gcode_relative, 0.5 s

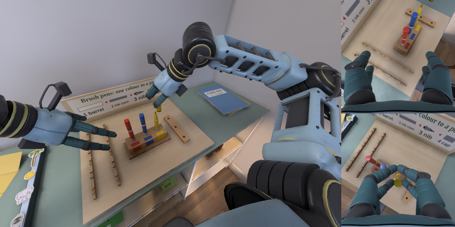R 447 -174 231, 50 29 -82, 50 -86 0, 0, tips 19 -8 130, 19 5 131, -19 15 131, -19 -15 131. L 421 37 210, 29 -49 -82, -86 -51 0, 112, tips 18 65 131, 19 -65 131, -19 -65 131, -19 65 131. Base. Camera 125 -44 469, 64 -38 -67, -51 -86 0

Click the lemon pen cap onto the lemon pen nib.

T1 G91 G1 X3.0 Y1.8 Z-1.6 A0.3 B-0.4 C0.0 S0.0
T2 G91 G1 X0.3 Y0.1 Z-0.1
